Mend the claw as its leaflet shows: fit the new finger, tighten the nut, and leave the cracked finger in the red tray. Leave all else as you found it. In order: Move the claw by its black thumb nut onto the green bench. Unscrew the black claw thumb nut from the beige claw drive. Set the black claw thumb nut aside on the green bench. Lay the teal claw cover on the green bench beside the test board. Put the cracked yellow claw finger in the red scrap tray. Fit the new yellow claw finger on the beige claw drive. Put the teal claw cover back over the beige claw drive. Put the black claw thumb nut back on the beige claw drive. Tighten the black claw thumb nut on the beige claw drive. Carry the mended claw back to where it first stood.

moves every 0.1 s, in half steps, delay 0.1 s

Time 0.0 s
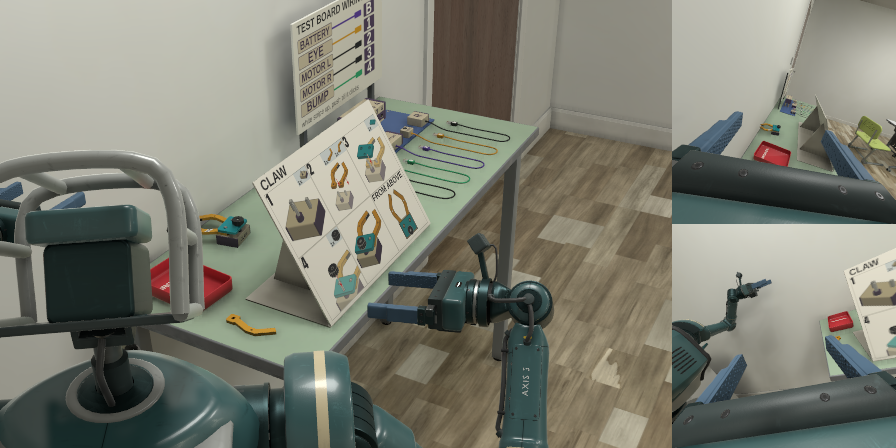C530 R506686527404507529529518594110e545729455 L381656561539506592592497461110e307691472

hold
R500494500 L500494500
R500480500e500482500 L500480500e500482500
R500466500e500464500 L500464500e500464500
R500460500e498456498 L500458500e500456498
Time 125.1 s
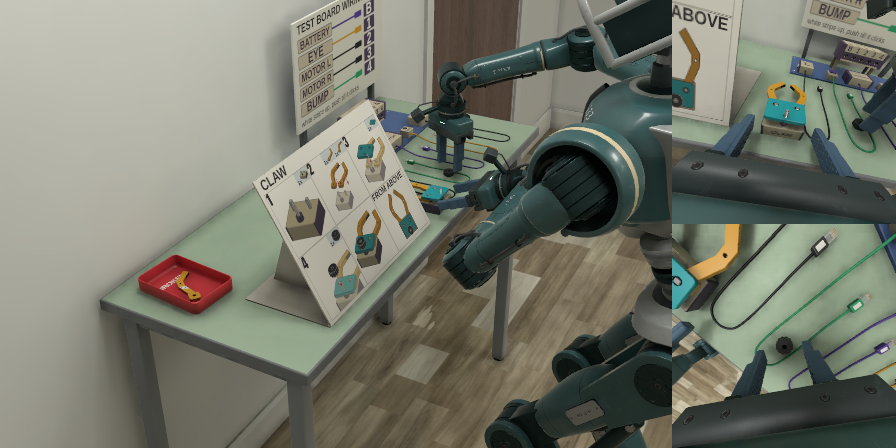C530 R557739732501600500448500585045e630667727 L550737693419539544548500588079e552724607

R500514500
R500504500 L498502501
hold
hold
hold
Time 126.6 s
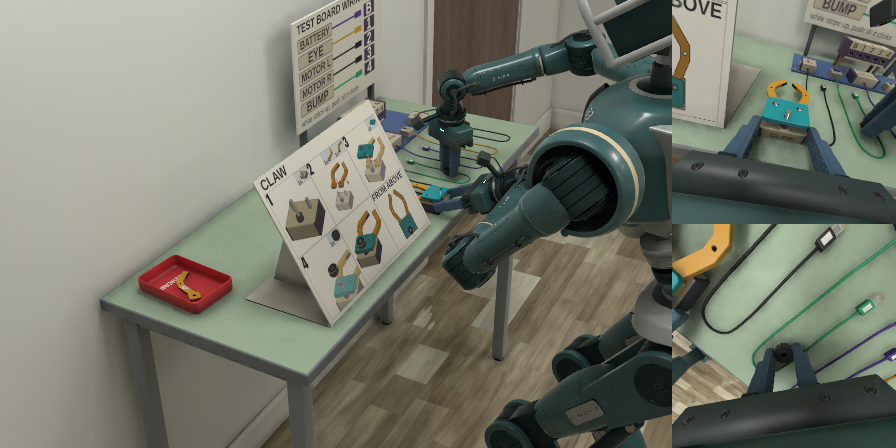C530 R557741732500600500448500585024e629668727 L548739694419539544548500588063e552724606

R499438496500480500500
R495430484500470500500
R491434466500464500500
R485452438500460500500
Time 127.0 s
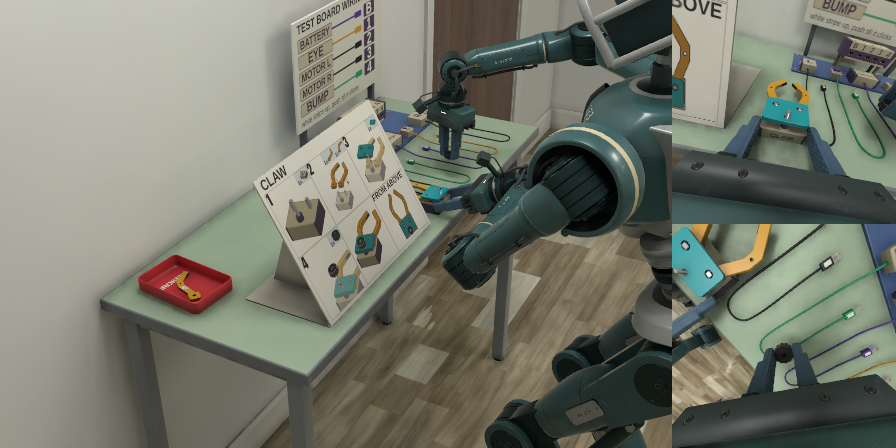C530 R556728730500600500434500575024e631663727 L548739694419539544548500588063e552724606

R483472420500460500500
R480488409499460498500
R479494408497462500500e468490482
R479496408498462501500e463488478
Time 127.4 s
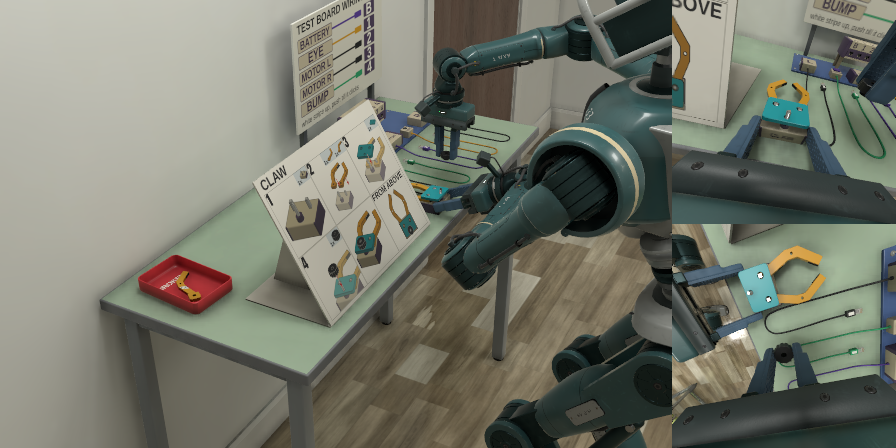C530 R552723713500600500415500553024e627659725 L548739694419539544548500588063e552724607

R481496414500460500500
R485508428500460500500
R488522449500462500500
R493530472498468501500
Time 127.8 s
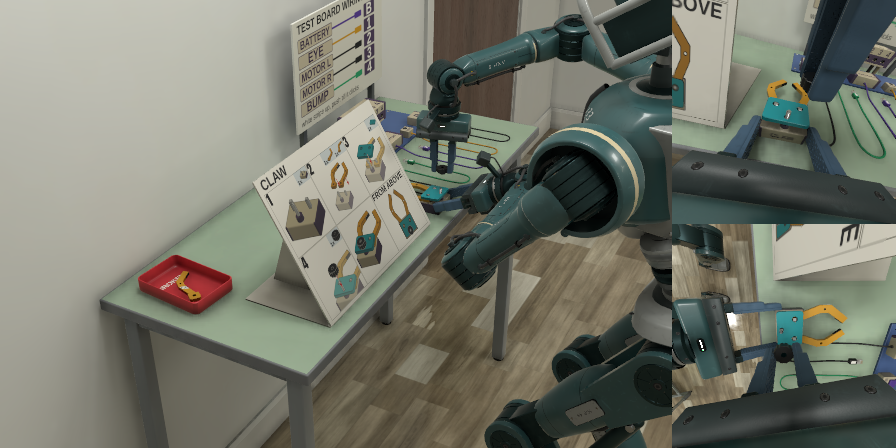C530 R548725696500600500403500524024e619659720 L548739694419539544548500588063e552725607

R499526488498470501500
R500516497500454500500
R500506500500436500500
R498500501500428500500
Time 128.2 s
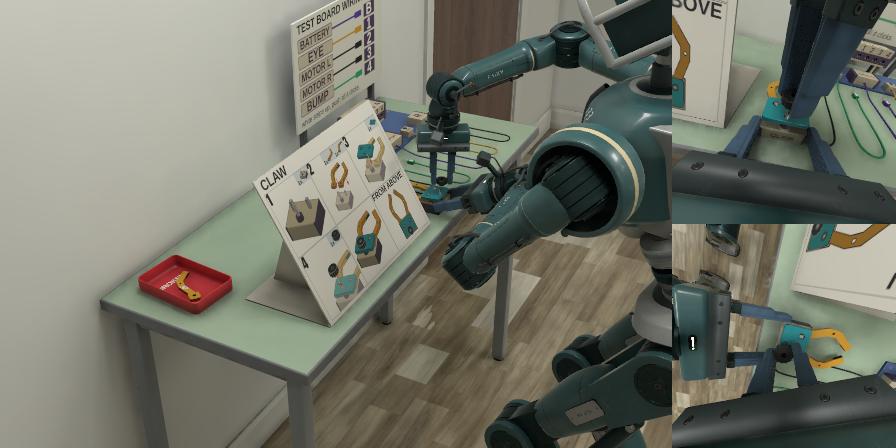C530 R548728694500600500400500497024e618661720 L548739694419539544548500588063e552725607

R500500503500432500500
R500500500500456500500
hold
hold
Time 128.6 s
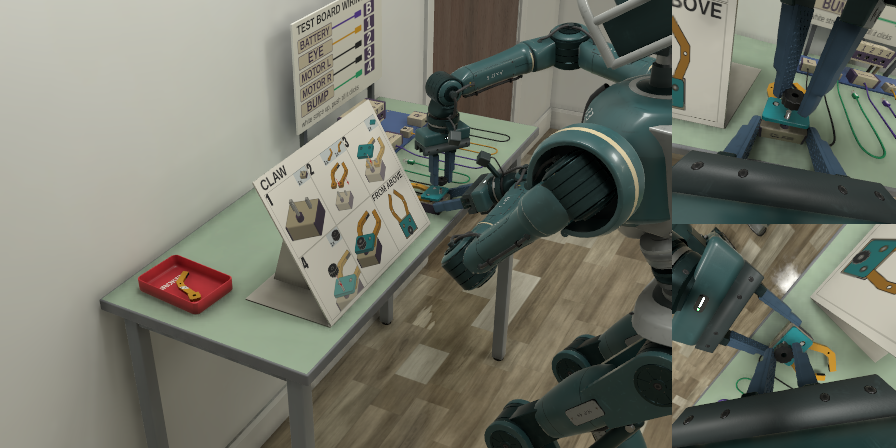C530 R548728694500600500409500459024e618662720 L548739694419539544548500588063e552725607

R500500500500500500500
hold
R500502500
R500504500
R502508499
hold
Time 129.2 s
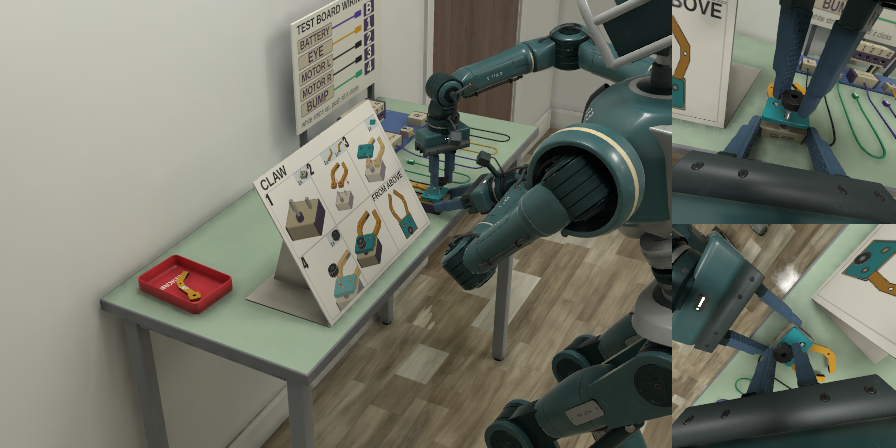C530 R548729694500600500409500458024e618662720 L548739694419539544548500588063e552725607

hold
hold
R497502500
R497504500
R498506501
